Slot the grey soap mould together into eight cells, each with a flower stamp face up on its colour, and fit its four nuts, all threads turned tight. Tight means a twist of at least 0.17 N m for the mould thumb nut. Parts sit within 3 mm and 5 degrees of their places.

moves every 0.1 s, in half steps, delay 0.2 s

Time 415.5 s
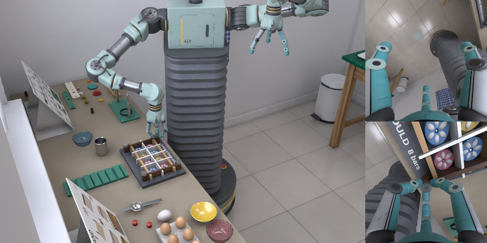C535 R466786639501600501413500550019t500483647i515509646m485509646e401706654 L589675642500600500408500461142t500582647i571459647m429459647e643640680

R499496501500642500500
R500496503500640500500
R500496503500640500500
R500496503500640500500
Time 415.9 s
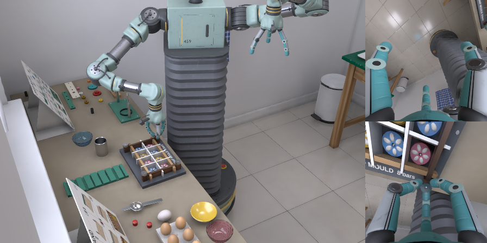C535 R466786638500600500482500598019t500483647i515509646m484509646e400714659 L589675642500600500408500461142t500582647i571459647m429459647e643640680

R500496503500642500500e508532523
R500496503500642500500e505518511
R500496503500642500500e504506502
R499496501500640500500e503502497
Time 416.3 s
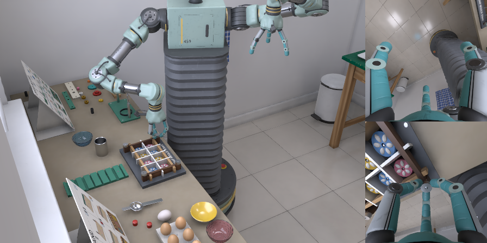C535 R466786639501600500564499577019t500483647i515509646m484509646e401721665 L589675642500600500408500461142t500582647i571459647m429459647e643640680

R499496501500632500500e503500497
R499496501500592500500
R499496501500548500500i488492494m512491493
hold
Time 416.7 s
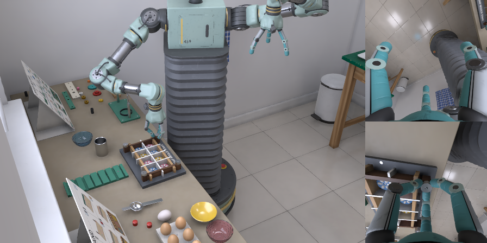C535 R466786639500600500600500502019t500483647i515509646m485509646e401722666 L589675642500600500408500461142t500582647i571459647m429459647e643640680

hold
hold
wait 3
R499494501
hold
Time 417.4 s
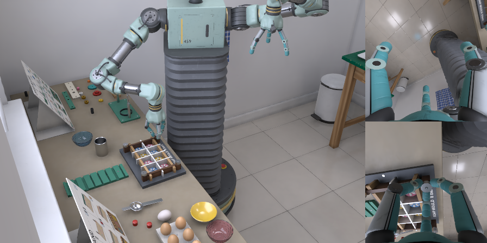C535 R466786639500600500598500482019t500483647i516509647m485509646e401723666 L589675642500600500408500461142t500582647i571459647m429459647e643640680

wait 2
R499496501500484500500t500505498i493496497m506495497e498482486
R499496501500464500500t500499500i499500500m500500501e495468474
R499494501500424500500t500498500i501501500m499501500
R499496501500392500500t500497500i503501500m498502500
R500498503500368500500t500497499i504501499m497502499
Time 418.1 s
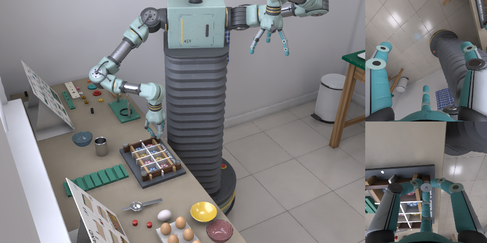C535 R466786639500600500600500495021t500482647i516510647m484509647e401720664 L589674642500600500408500461142t500582647i571459647m429459647e643640680

R498498504500362500500t500497500
R500498503500360500500t500497500
R500496503500360500500i501500500e502454465
R500498503500358500500
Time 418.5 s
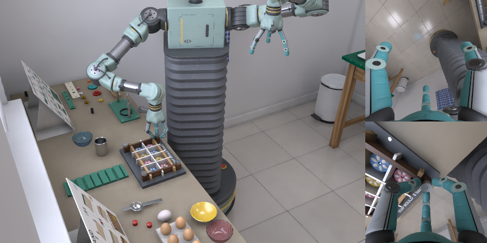C535 R466786638500600500574500567028t500479646i520512646m481511646e400713659 L589675642500600500408500461142t500582647i571459647m429459647e643640680

R500498503500358500500
R500498503500360500500
R499498501500360500500
R499498501500360500500e511452468
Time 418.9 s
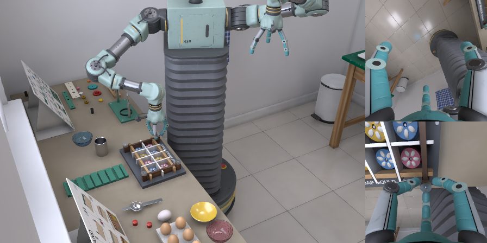C535 R466786639500600500497500600030t500477647i520511646m481512646e401705653 L589675642500600500408500461142t500582647i571459647m429459647e643640680

R499498501500360500500
R499496501500362500500
R500496503500364500500
R500496503500364500500
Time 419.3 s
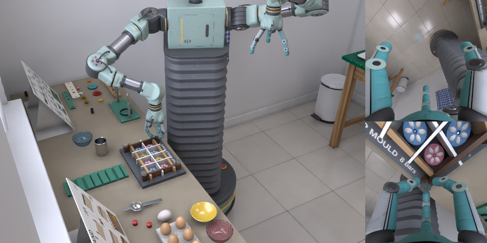C535 R466786639500600500422500563030t500477647i520511646m481512646e403697647 L589675642500600500408500461142t500582647i571459647m429459647e643640680

R501498501500362500500
R499498501500360500500
R499498501500360500500
R499498501500360500500
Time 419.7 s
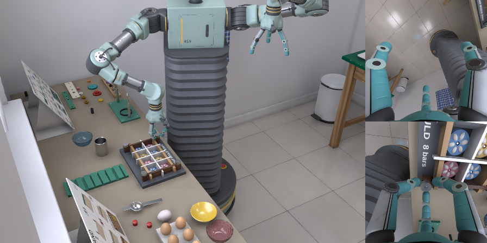C535 R466786639500600500401500483030t500477647i520511646m481512646e406690642 L589675642500600500408500461142t500582647i571459647m429459647e643640680

R500498503500360500500
R500498503500362500500
R500496503500364500500e532466478
R499496501500366500500e517482489
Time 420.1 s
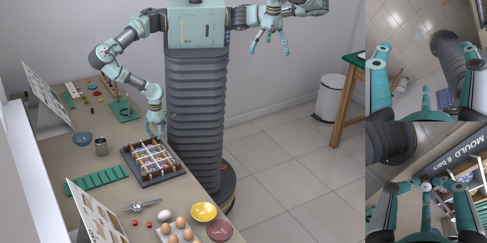C535 R466786639500600500449500414030t500477647i520511646m481512646e412682637 L589675642500600500408500461142t500582647i571459647m429459647e643640680

R499498501500366500500e506498497
R499498501500366500500e506498497
R500500503500366500500e507498496
R500498503500394500500e507496496
